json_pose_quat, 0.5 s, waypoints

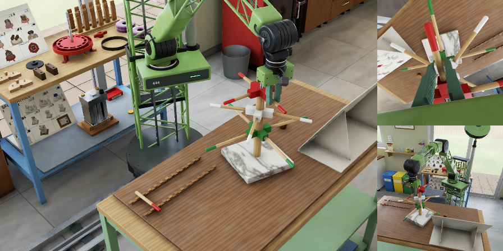R 986 175 1137, 0 0 -100, 16 -99 0, 21. Base. Camera 2152 -426 1972, -79 21 -58, 28 96 -4
{"arm": {"position": [0.986, 0.175, 1.137], "rotation": [0.001, -0.997, -0.081, -0.002], "gripper": 0.021}, "base": [0.000, 0.000, 0.000]}

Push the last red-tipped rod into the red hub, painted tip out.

{"arm": {"position": [1.013, 0.111, 1.150], "rotation": [0.001, -0.994, -0.105, -0.002]}}
